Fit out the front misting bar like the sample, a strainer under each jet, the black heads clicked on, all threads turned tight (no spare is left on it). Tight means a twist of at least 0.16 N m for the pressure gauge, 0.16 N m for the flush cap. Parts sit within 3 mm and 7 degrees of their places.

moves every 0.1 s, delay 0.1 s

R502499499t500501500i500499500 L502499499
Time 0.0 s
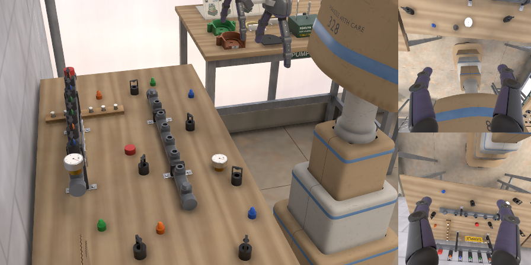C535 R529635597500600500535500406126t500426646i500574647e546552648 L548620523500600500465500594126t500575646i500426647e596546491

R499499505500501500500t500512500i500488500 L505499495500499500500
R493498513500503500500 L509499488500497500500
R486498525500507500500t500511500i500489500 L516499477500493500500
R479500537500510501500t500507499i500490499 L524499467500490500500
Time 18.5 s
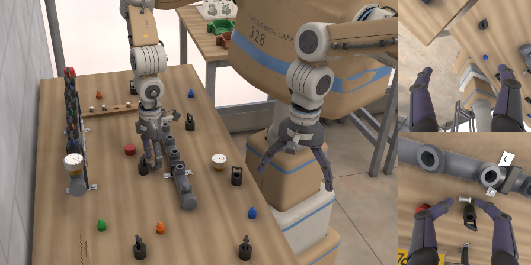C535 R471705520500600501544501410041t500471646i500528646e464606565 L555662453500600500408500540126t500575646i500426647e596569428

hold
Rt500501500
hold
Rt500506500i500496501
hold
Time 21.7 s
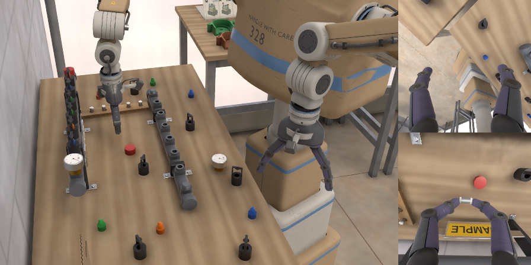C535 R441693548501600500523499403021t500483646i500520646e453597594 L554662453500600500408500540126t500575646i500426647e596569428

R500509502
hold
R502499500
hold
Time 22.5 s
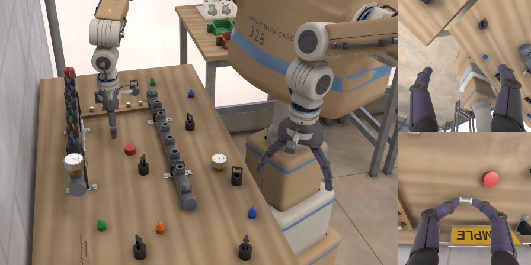C535 R440699548500600500522500402021t500483646i500520646e453600592 L554662453500600500408500540126t500575646i500426647e596569428

R501513500
R501511501500500500500
R501507501
R501503501
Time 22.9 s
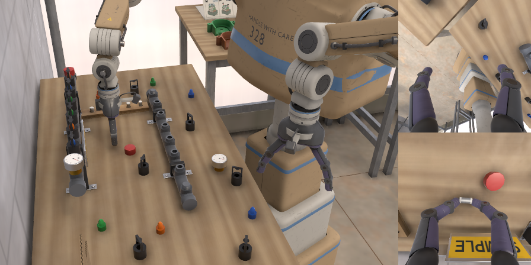C535 R440704548500600500521500402021t500483646i500520646e453604591 L554662453500600500408500540126t500575646i500426647e596569428

hold
R501499501
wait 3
Rt500506498i500492497
Rt500501500i500499500
Rt500498500i500502500
Rt500496500i500504500
Rt500490500i500507500
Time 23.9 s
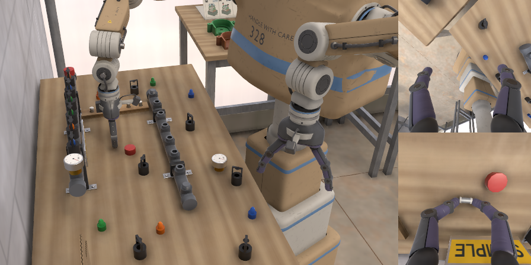C535 R440705548500600500522500402024t500481646i500522647e453604591 L554662453500600500408500540126t500575646i500426647e596569428

Rt500490500i500507500
Rt500493500i500503500
Rt500498500
R501494501
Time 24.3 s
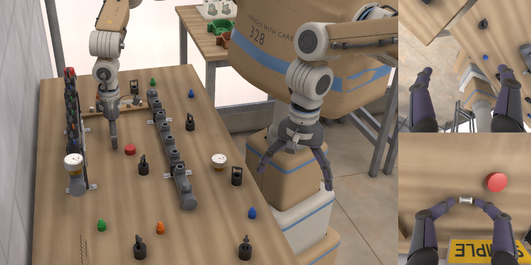C535 R440705548500600500522500402040t500472646i500528647e453604591 L554662453500600500408500540126t500575646i500426647e596569428

R501486501
R501478501
R501472501500499500500e500481502
R501476502497493499500
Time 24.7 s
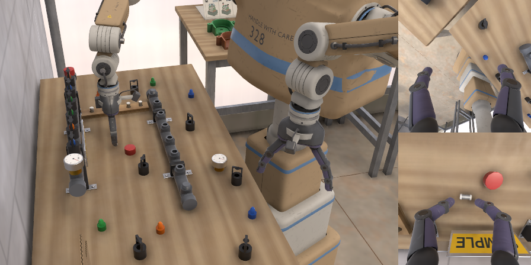C535 R440699548500600500522500402039t500472646i500528647e453598593 L554662453500600500408500540126t500575646i500426647e596569428

R501487505492484499500
R500495507487477500500
R500498508485473501500
R500499508485472503500
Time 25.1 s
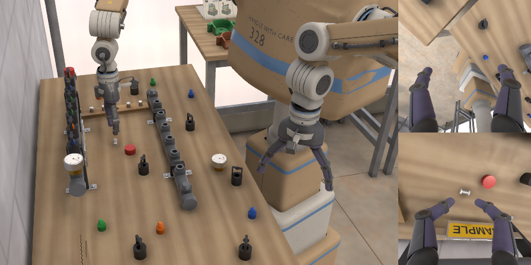C535 R440694549502599486547487413039t500472646i500528647e452597607 L554662453500600500408500540126t500575646i500426647e596569428

R500499507484472504500
R500499507484472506500
R501499507484473508500
R501500508483474509500
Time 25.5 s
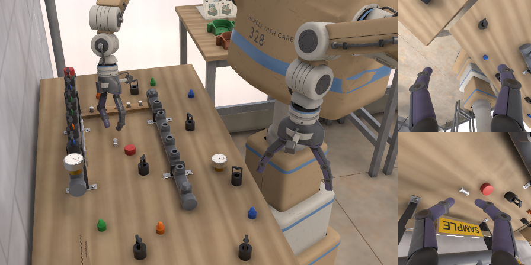C535 R440694552505594465579475444039t500472646i500528647e454599623 L554662453500600500408500540126t500575646i500426647e596569428

R500500508483474510500
R500501507483475512500
R500502507482476514500
R500504507482477514500e510518520
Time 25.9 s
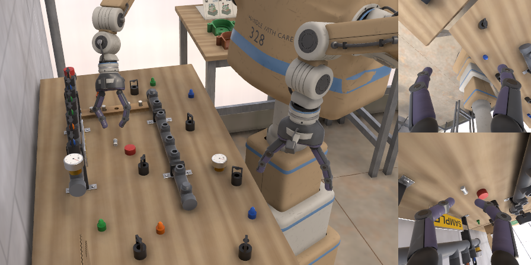C535 R440695554508583445597480484039t500472646i500528647e458604634 L554662453500600500408500540126t500575646i500426647e596569428

R500506507483479515500e508516514
R501509505488485512500e504512505
R502512502493492507500
R502511500
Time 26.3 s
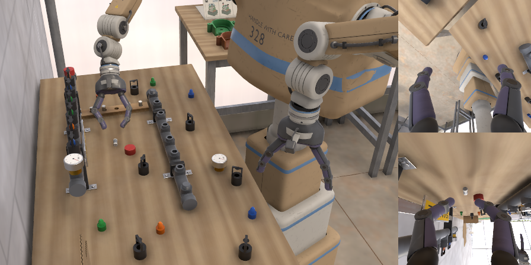C535 R440698556510572431599498513039t500472646i500528647e461610638 L554662453500600500408500540126t500575646i500426647e596569428

R501505500
hold
hold
hold
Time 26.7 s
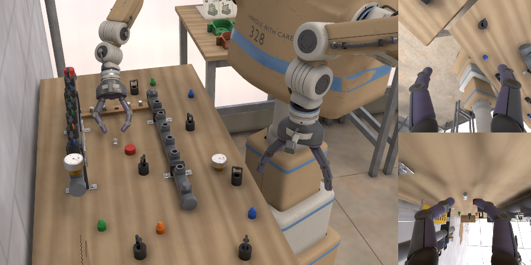C535 R440701556510571430599499514039t500472646i500528647e461611638 L554662453500600500408500540126t500575646i500426647e596569428

hold
R502498499
hold
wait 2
R503504494500498501500t500505500i500495500
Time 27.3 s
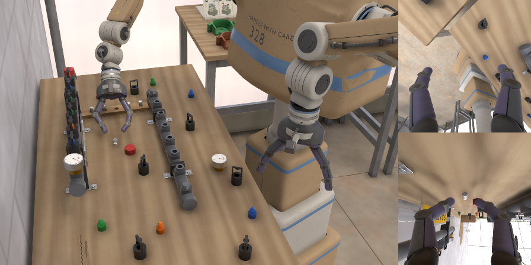C535 R440701556510571430599499514039t500472646i500528647e461611638 L554662453500600500408500540126t500575646i500426647e596569428

R504510488499496501500
R504511487t500505500i500495500
R503509489t500505500i500495500
R503505493t500505500i500495500
